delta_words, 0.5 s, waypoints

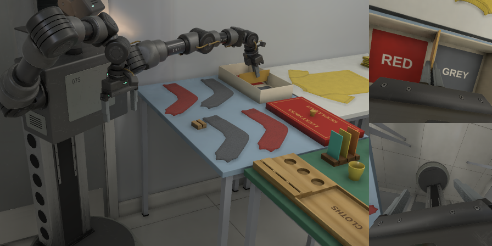R -193 595 1312, 0 100 0, -62 0 -78, 110. L 392 753 2166, 31 94 15, 44 0 -90, 3. Base. Camera 822, 1 43 90, 100 -3 0

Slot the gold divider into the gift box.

R right 0 L left 1 down 23 tipaway 0 close 3 B500500500
